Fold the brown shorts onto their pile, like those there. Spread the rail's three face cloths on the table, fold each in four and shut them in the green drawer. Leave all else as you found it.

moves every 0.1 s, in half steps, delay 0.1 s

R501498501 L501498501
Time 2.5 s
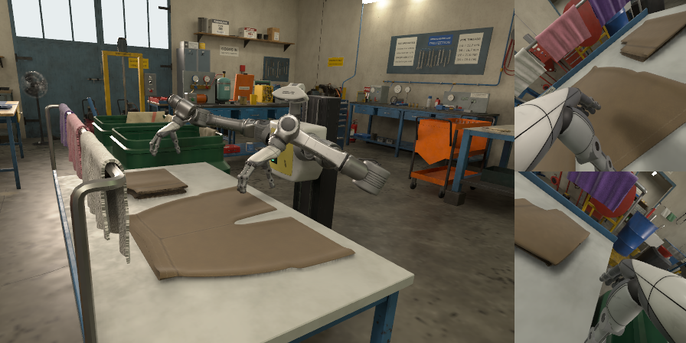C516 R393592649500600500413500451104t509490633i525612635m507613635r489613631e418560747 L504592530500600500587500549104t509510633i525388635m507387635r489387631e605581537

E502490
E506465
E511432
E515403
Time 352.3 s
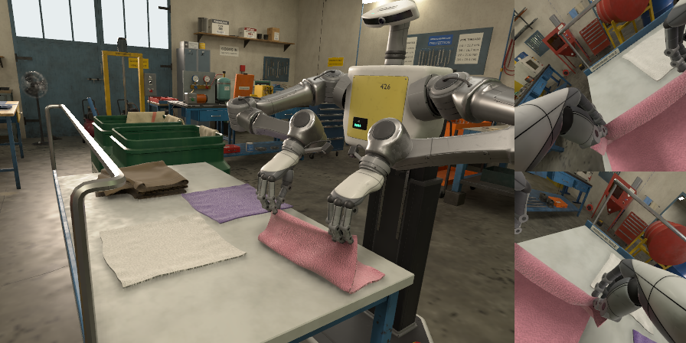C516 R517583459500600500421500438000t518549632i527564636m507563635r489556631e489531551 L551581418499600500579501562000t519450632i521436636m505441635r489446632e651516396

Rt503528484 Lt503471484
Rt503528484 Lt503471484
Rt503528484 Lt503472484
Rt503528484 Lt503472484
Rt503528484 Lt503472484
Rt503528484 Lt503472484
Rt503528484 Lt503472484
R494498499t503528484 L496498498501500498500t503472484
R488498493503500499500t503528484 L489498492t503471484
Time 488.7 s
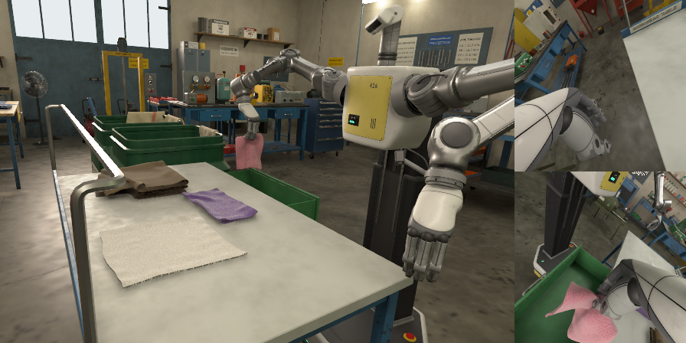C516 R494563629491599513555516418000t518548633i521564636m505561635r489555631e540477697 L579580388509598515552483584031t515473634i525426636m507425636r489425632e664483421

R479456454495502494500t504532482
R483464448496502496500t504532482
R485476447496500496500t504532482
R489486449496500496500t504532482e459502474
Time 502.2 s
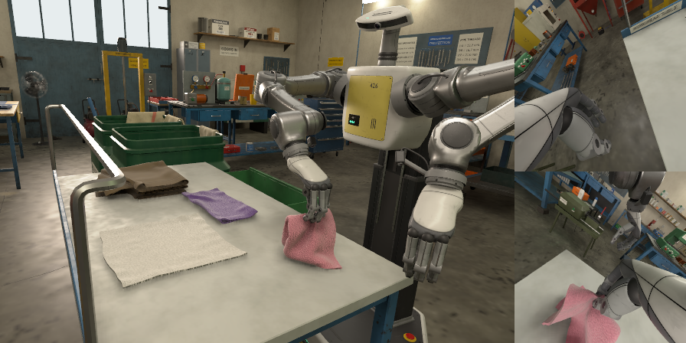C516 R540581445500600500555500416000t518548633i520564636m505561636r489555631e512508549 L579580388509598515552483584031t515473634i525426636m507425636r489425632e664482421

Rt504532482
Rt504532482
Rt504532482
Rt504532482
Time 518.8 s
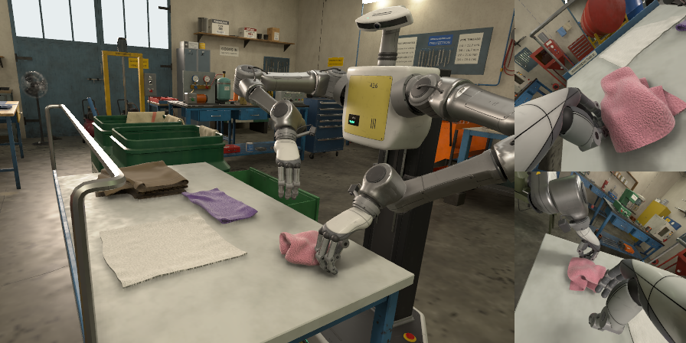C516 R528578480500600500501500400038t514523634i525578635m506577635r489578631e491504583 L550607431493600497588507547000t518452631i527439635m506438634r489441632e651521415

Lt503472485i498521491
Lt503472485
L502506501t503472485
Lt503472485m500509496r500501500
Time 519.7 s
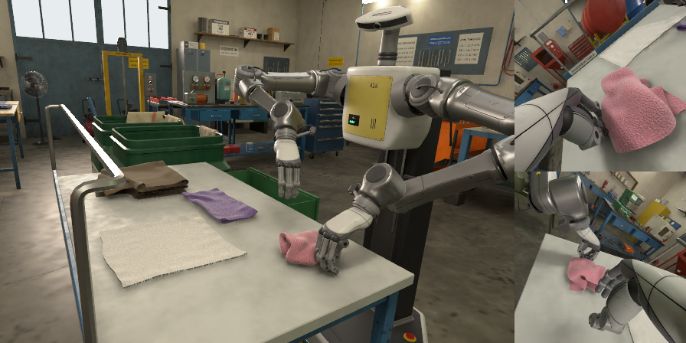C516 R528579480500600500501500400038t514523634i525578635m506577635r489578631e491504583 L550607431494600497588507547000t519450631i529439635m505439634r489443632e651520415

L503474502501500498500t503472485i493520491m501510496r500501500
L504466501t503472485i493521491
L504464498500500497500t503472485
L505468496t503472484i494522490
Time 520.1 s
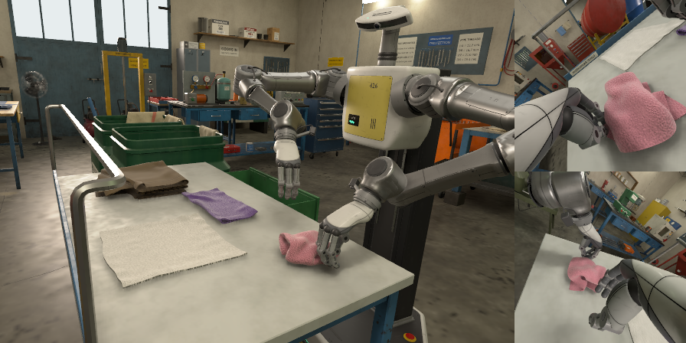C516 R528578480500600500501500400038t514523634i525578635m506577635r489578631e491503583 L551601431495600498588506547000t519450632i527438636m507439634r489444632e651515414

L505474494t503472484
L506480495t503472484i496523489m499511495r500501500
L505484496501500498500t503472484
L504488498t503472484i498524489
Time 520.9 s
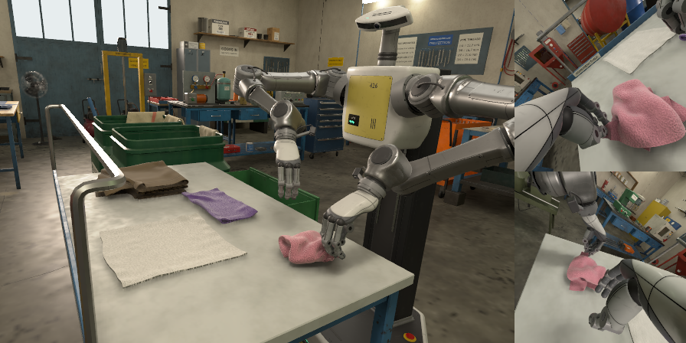C516 R528579480500600500501500400038t514523634i525578635m506577635r489578631e491503583 L552596429496600498588504547000t519450632i527439636m506440634r489445632e653510415

Lt503471484i500524489
L502498501t503471484i501525489
L502496501t503471484
L502490501t503471484
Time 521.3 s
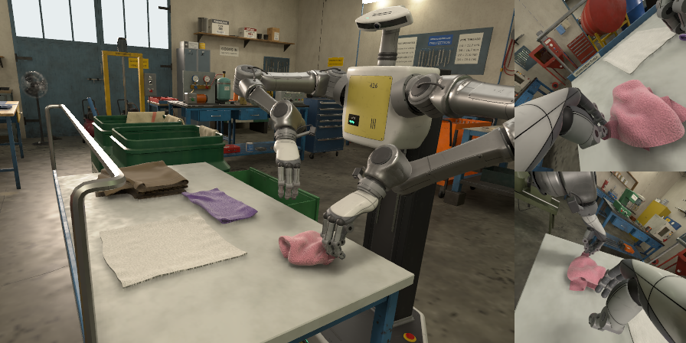C516 R528579480500600500501500400038t514523634i525578635m506577635r489578631e491504583 L552596429496600498588504547000t519450632i527438636m505442634r489445632e653510415

L500482503t503471484
L500478503501500498500t503471484
L500474503t503471484
L500472503500500497500t503471484
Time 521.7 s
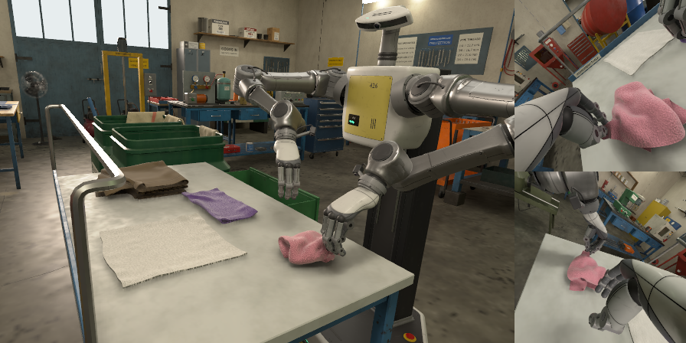C516 R528579480500600500501500400038t514523634i525578635m506577635r489578631e491504583 L552593429497600499588504547000t519450632i528438636m505442634r489445632e653507415

L500470503t503471484
L500468503501500498500t503471484
L502466501501500498500t503471484
L502464501501500498500t503471484
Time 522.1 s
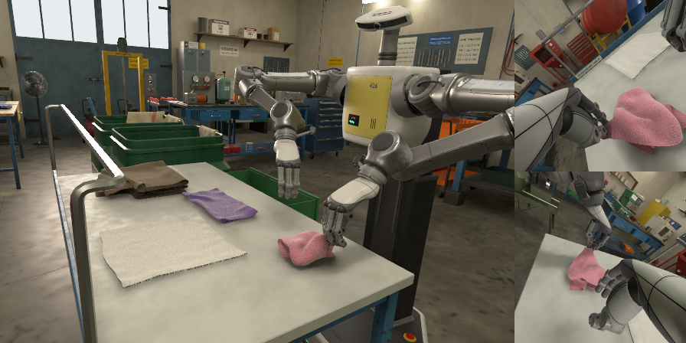C516 R528579480500600500501500400038t514523634i525578635m506577635r489578631e491504583 L552588429498600499588503548000t519450632i528438636m505442634r489445632e653503415

L500464500501500498500t503471484
L500462500501498496500t503471484r500501500
L500460500t503471484
L500460500501500498500t503471483
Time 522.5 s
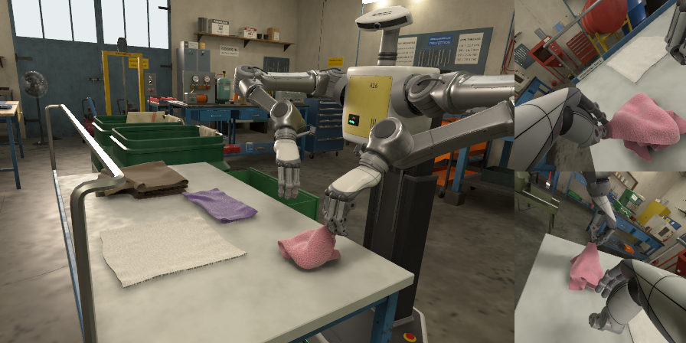C516 R528579480500600500501500400038t514523634i525578635m506577635r489578631e491504583 L552579428500600500588500548000t519450632i528438636m505441634r489446632e654497415

L500460500501500498500t503471483
L502460501502500497500t503471483
L501460498t503471484
L501462498t503471484
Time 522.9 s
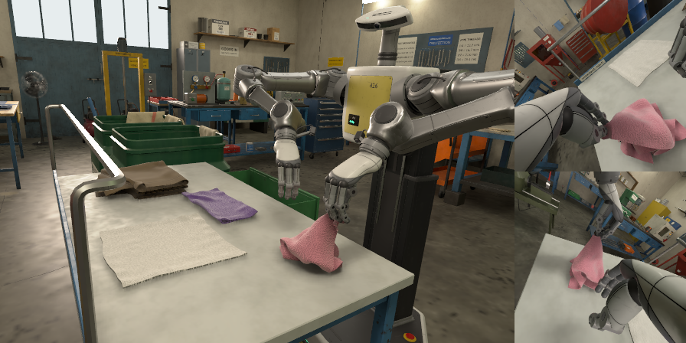C516 R528579480500600500501500400038t514523634i525578635m506577635r489578631e491503583 L552572428502600501588498548000t519450632i528438636m505441634r489446632e656492417

L501462498500498497500t503471484
L501462498501498496500t503471483
L498464499t503471483
L498466499501500498500t503471483
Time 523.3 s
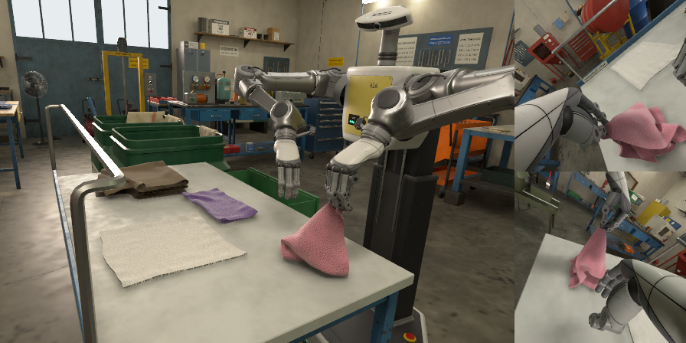C516 R528579480500600500501500400038t514523634i525578635m506577635r489578631e491504583 L552564427503600502587496549000t519450632i528438636m505441634r489446632e656488417

L501468498501500498500t503471483
L501468498501500498500t503471484
L501470498501500498500t503471484
L501474498501500498500t503471484
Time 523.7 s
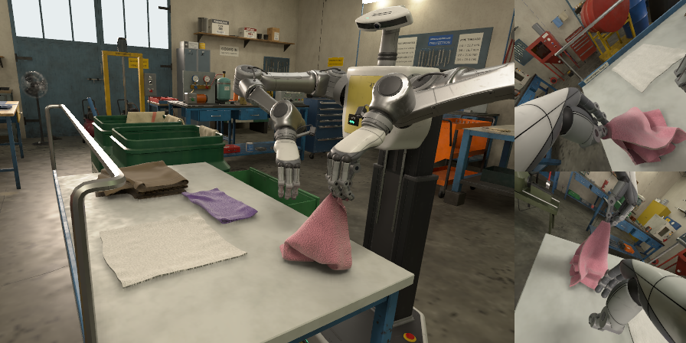C516 R528579480500600500501500400038t514523634i525578635m506577635r489578631e491504583 L552558426504600503587495549000t519450632i528438636m505441634r489446632e657485418

L501476498500500497500t503471483
L501478498500498497500t503471483
L501478498501498498500t503471483
L501480498501500498500t503471483
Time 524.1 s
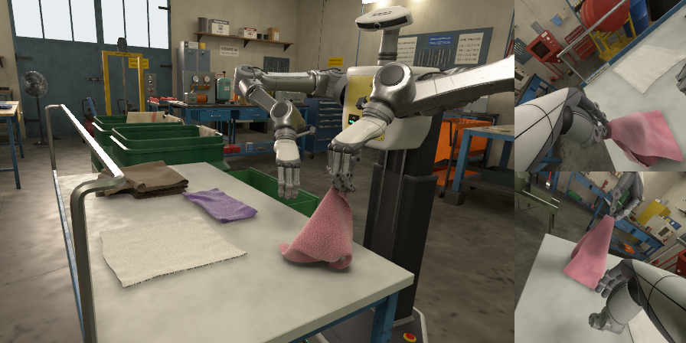C516 R528579480500600500501500400038t514523634i525578635m506577635r489578631e491504583 L552553425506600503587493550000t519450632i528438636m505441634r489446632e658483419

L501482498501500498500t503471483
L500486500t503471484m500510496
L502488501501500498500t503471484
Lt503471483
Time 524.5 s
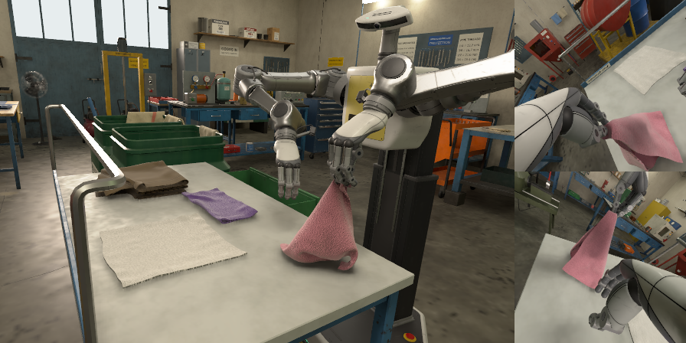C516 R528579480500600500501500400038t514523634i525578635m506577635r489578631e491504583 L552551424507600504586492550000t519449632i528438636m505442634r489446632e658482419

Lt503471483
Lt503471483
Lt503471483
R504498501 L500498503t503471483
R511500495 L502502501t503471483
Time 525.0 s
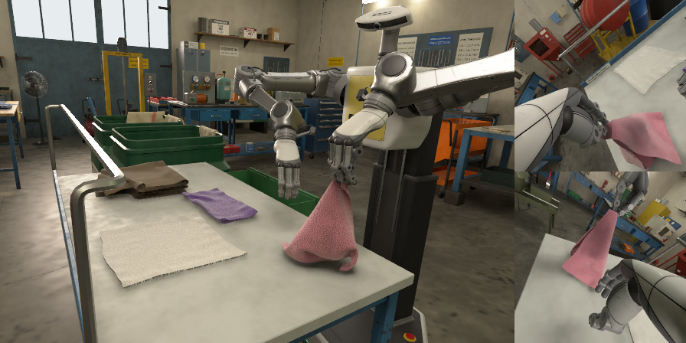C516 R528579480500600500501500400038t514523634i525578635m506577635r489578631e491504583 L552550424508600504586491549000t519449632i528438636m505443634r489446632e658482419

R518502489 L504506498t503471483
R522504484 L505510496t503471483
R526506482 L505512496t503471483
R530508480 L508514496t503471483
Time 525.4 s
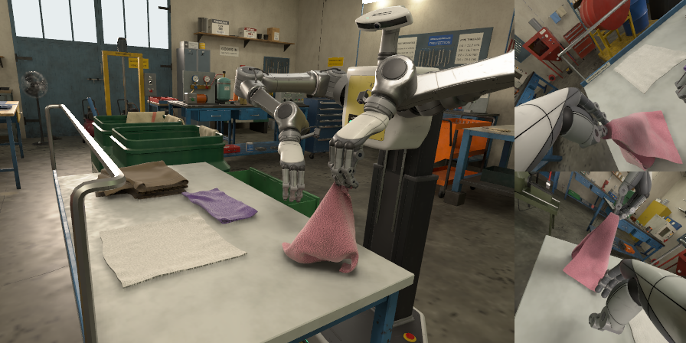C516 R532580476500600501501501400038t514523634i525578635m506577635r489578631e493505579 L552552423508600504586491549000t519449632i528438636m505443634r489446632e658483419

R531508478497498500500 L508514496t503471483
R532510476 L509516494t503471483
R534512473 L507518493t503471483
R533514472 L507518493t503471483
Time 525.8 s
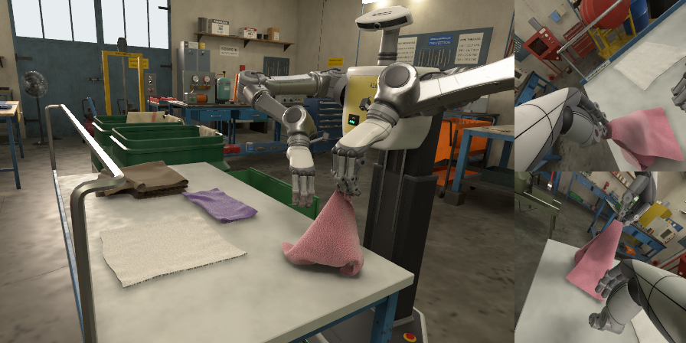C516 R539582471500600500502500400038t514523634i525578635m506577635r489578631e496510572 L554556422508600504586491549000t519449632i528438636m505443634r489446632e659483419

R533514472 L509520491t503471483
R532514473497500500500e521516464 L510520493t503471483
R530516475497498500500 L509518494499498502500t503471483
R528516476 L509518494t503471483
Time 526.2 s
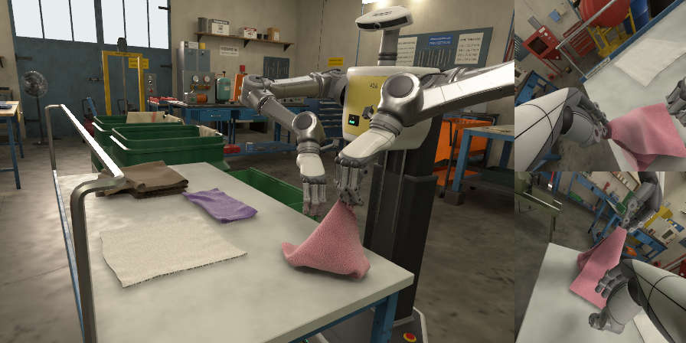C516 R544585465500600499502499400038t514523634i525578635m506577635r489578631e500512567 L555560420508600504586491549000t519449632i528438636m505443634r489446632e660483419

R526516477 L507518493t503471483
R522516479497500500500 L507516493t503471483
R518516481 L506514495t503471483
R516516485 L505512496t503471483
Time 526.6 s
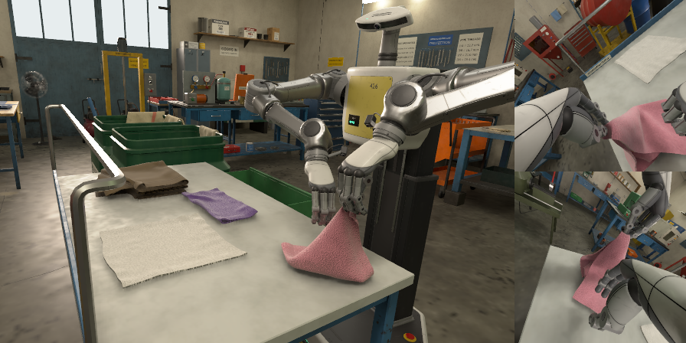C516 R550590459500600498503498400038t514523634i525578635m506577635r489578631e504517560 L557565417507600504586492550000t519449632i528438636m505443634r489446632e660484420

R514514488497498500500 L507512497t503471483
R510510490 L507510497t503471483
R507506493 L504506498t503471483
Lt503471483
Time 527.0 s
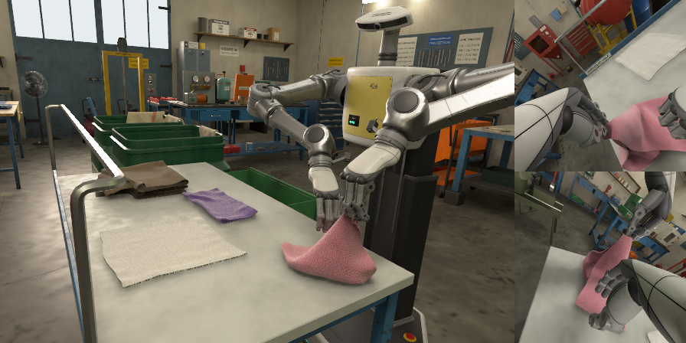C516 R552592456500600498503498400038t514523634i525578635m506577635r489578631e507520558 L558567416507600504586492550000t519449632i528438636m505443634r489446632e661485419

R503500502 Lt503471483
Lt503471483
Lt503471483
Lt503471483
Lt503471483
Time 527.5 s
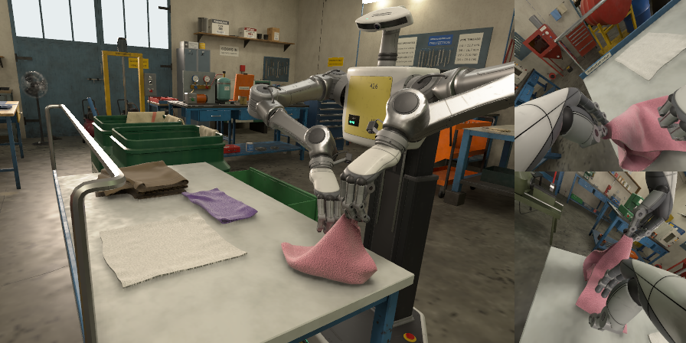C516 R552593456500600497503497400038t514523634i525578635m506577635r489578631e507521558 L558567416507600504586492550000t519449632i528438636m505443634r489446632e660485419

Lt503471483
Lt503471483
R501500498 Lt503471483
R502504494 Lt503471483
R504508488 Lt503471483
R506512485497500500500 Lt503471483
R509516481 Lt503471483
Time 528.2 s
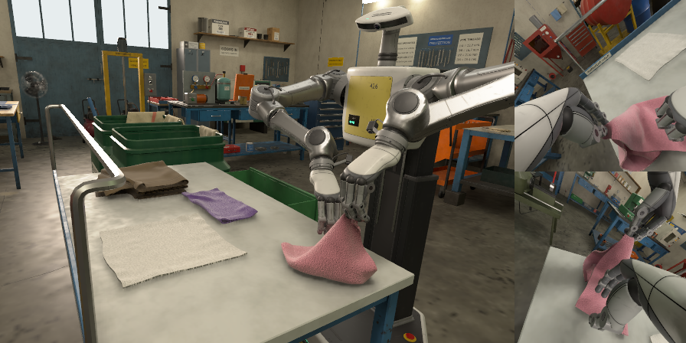C516 R552594454500600497503497400038t514523634i525578635m506577635r489578631e509522556 L558567416507600504586492550000t519449632i528438636m505443634r489446632e660485419

R507520480 Lt503471483
R506520482497500500500 Lt503471483
R506520485 Lt503471483
R505522489 Lt503471483
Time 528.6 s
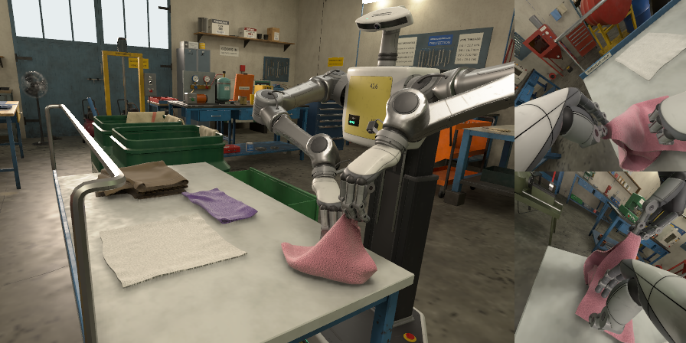C516 R554598450500600496504496400038t514523634i525578635m506577635r489578631e511525553 L558567416507600504586492550000t519449632i528438636m505443634r489446632e660485419

R506520492497500500500 Lt503471483
R504518495 Lt503471483
R501514498 Lt503471483
R502510501498500499500e507508497 Lt503471483
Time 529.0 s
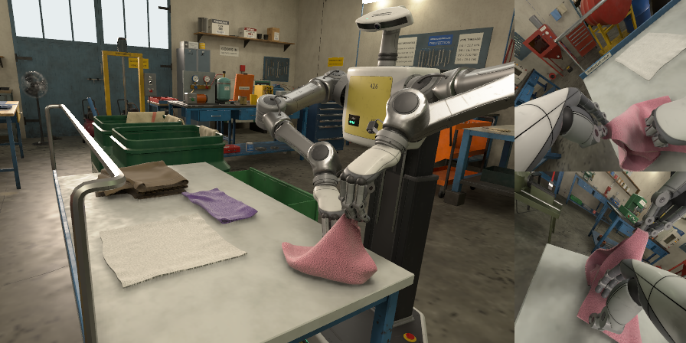C516 R554603447500600495504495400038t514523634i525578635m506577635r489578631e514530552 L558567416507600504586492550000t519449632i528438636m505443634r489446632e660485419

R502504501m500501500e504502498 Lt503471483
Re503500500 Lt503471483
Lt503471483
Lt503471483
